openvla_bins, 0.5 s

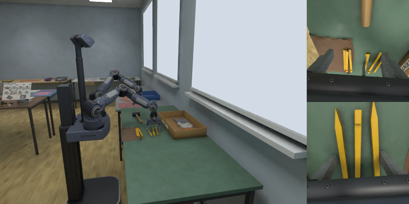R 2 262 1679, 0 97 25, -98 4 -17, 88. L -137 90 1845, 7 99 -14, 98 -4 20, 100. Base. Camera 688, 0 -97 -25

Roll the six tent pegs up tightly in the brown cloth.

131 127 133 127 128 127 178 128 128 128 128 128 128 232 128 128 128
